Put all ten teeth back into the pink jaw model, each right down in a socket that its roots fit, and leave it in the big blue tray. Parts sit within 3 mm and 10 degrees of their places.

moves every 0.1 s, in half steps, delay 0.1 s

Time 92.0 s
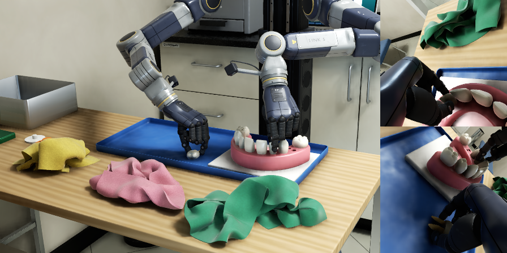C519 R496634585507599492591490460011t515528625i515564626m506543574r490540565l479539559e452581672 L543620554501600504492496600003t515467624i516441625m507455563r490457556l478458551e619566585

R499482502498498501500t501514496i503485495m500500497r500500497l500500497 L501472502t501499500i501501500e498480494
R501484504498496499500t501518494i503482493l501500497 L499472504503506497500t501500500i501500500
R501488504496494499500m500500497 L497480505507512494500t500506500i500494500m500500502r500501502l500501501
R499490504494492500500t501519494i502482493m500500497r500500497l501501497 L497484503510520491500t499515500i499484500m500500504r500502504l501502503
R499490504494490500500i503483494m500500497 L495482505513528486500m500501504r500501503l501502506
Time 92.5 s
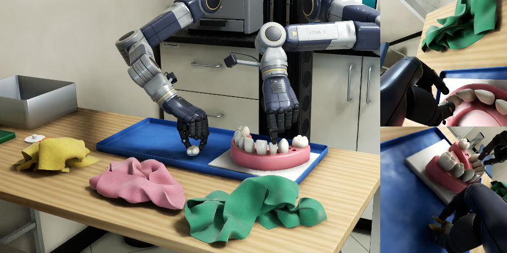C519 R496631585507599489592489464009t515529624i515561625m506544570r491540562l479539556e451581672 L543615555504600508498492600009t516471624i517437625m507455564r490458557l478458552e619562584

R501488504493490498500t502519494m500500497r499500497 L493482510513532486500i499490500m499500506r500501506l500501504
R500486506491488498500m500500497r499500497l500500498 L491482513513534488500t500504500m499500506l500500502
R500488506492488500500 L491482513513534488500m500500506r500501505l500500502
R500488506492488500500i502482494m500500497r500501498l500501498 L490484515513534488500r500500502e488476493
R500488508491488498500 L490486517514534490500r500500502e486478494
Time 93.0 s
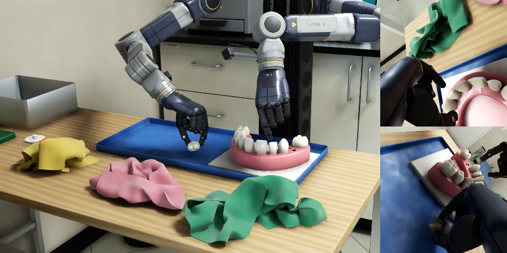C519 R496628586509598483596486474009t515529624i516562625m507544566r490540558l479540553e451581673 L541610557520597516526479594028t515483624i515424625m506456573r490460565l478460557e617558582

R500486508491490498500e495496504 L490488517514534490500l501500501
R503486510492490500500t502518495m500501498r500501499l500501499 L491488519512534490500
R501488510492488500500 L489488520512534492500l501500501
R501490510491488498500 L489488520512534492500
R501490510493488498500r500501499 L489490520512534492500l500501501
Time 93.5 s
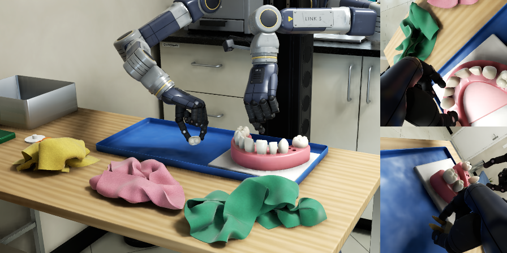C519 R497625587512596476598484486009t515529624i515562625m507545563r490542557l478542551e450581675 L539607562535592519552464578028t515483624i515424625m507456574r490460566l479460559e614554581

R501490510494488500500 L490492522513536494500
R501490510492488500500 L491492521511536495500
R503488510491488498500 L491492521512536497500
R501490512491490498500 L490490522512536497500
R501492512492490500500 L490492522510536497500e484494496
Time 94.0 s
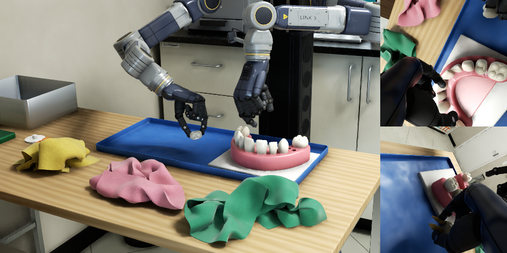C519 R497622589516594471598482498009t515529624i515562626m507545563r490543556l478542551e449582676 L537605567545588516572454551028t515483624i515424625m507456574r490460566l478461559e611554580

R501490512492488500500 L490492522510536499500
R501490512492488500500 L490492524510536499500
R501490512491488498500 L492492523510536499500
R502492514493488498500e499496504 L492494523511536501500
R501494512494490500500 L491494521511534503500
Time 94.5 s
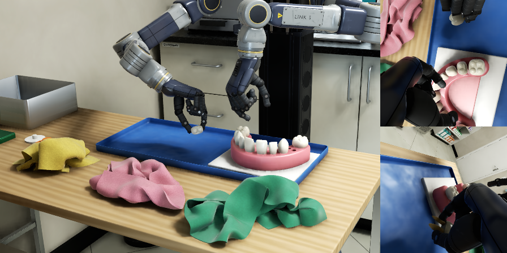C519 R497620592520592465598482510009t515529624i515562626m507545563r490543556l478542551e449583678 L534603572550586507584449519028t515483624i515424625m507456574r490460566l478461559e608554579

R500496508496494501500 L496496514507520502500
L500498506
R501498502
hold
R501498504 L501498502500502500500
R502496508496494499500 L497496511502516501500
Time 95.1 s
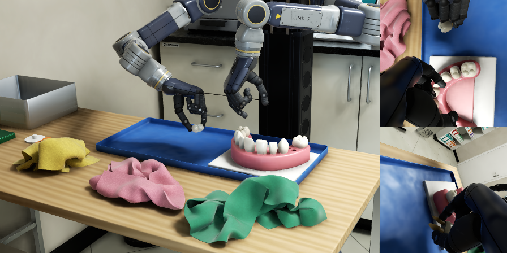C519 R497619593521591464597483514009t515529624i515562626m507545563r490543556l478542551e448583679 L533602574550587504586450506028t515483624i515424625m507456574r490460566l478461559e606554579

R501494512491490498500 L493494519507530502500
R501494512491488498500 L492494523509536504500
R502494514492488500500 L490494524510536505500
R504494513492488500500 L492494523509536508500e489504499
R502494514494490500500 L494494523509536508500
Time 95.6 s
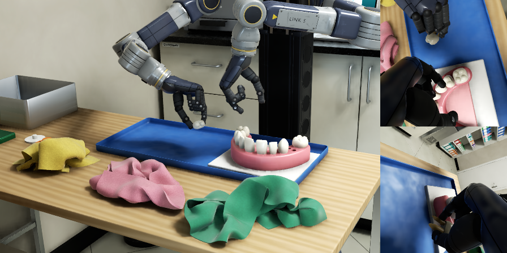C519 R498618596526588460595483525009t515529624i515562626m507545563r490543556l478542551e448584680 L531601578547588497586454478028t515483624i515424625m507456574r490460566l478461559e604556579

R502494514494490500500 L494494523509536508500
R502494514491488498500 L492494523509536510500
R501494512491488498500 L491494521509536510500
R501494512492488500500 L494496523509534510500
R504494513492488500500 L494496523508534512500
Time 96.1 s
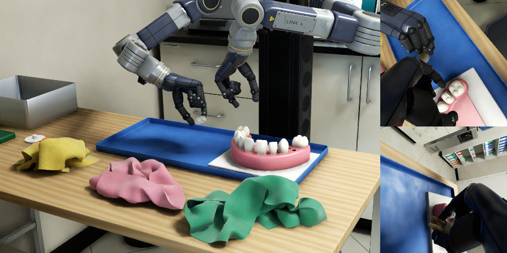C519 R498616598531585457592485536009t515529624i515562626m507545563r490543556l478542551e448585682 L528600583536593489576464446028t515483624i515424625m507456574r490460566l478461559e603559579

R504496513491488498500 L494494523508534514500e496510501
R502496514493488498500 L493494521508534514500e496508501
R502496514494488500500 L493496521506534515500
R502496514492490500500 L494496523506534515500
R502496514492490500500 L495496520507534517500
